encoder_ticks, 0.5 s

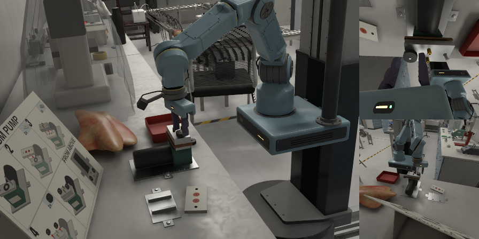R joints -53 42 -31 79 0 78 162, 542 336 127, -1 0 -100, 25 -97 0, 40. Torso joints 398. Camera 754 1292 570, -21 -89 -40, -96 26 -8
1451,2522,1696,2945,2052,2933,3896,40,398

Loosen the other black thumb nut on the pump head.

1431,2536,1669,2951,2082,2922,3885,0,399
